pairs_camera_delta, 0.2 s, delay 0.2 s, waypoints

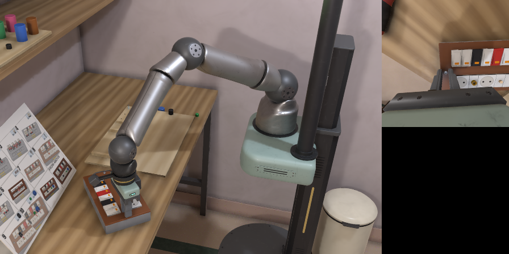R -194 251 1351, -3 84 53, -49 -48 73, 15. Base. Camera 996, 2 -85 -53

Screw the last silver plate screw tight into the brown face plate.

position x=+1 y=+1 z=+1 rotation rx=+0.7 ry=-22.4 rz=-14.1 grip=-15 | base forward=+0 left=+0 turn_left=+0.0
